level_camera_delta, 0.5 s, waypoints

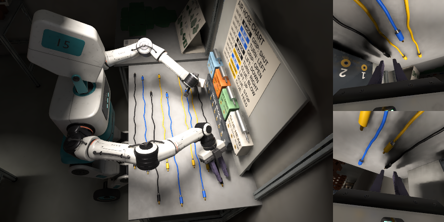R 268 989 320, 40 70 -58, 82 0 57, 33. L 197 989 938, 26 71 66, -93 0 37, 33. Base. Camera 1037, 0 82 58, 100 0 0

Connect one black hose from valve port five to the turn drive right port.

R499515501500500500500 L504515490500500500500 B500500500
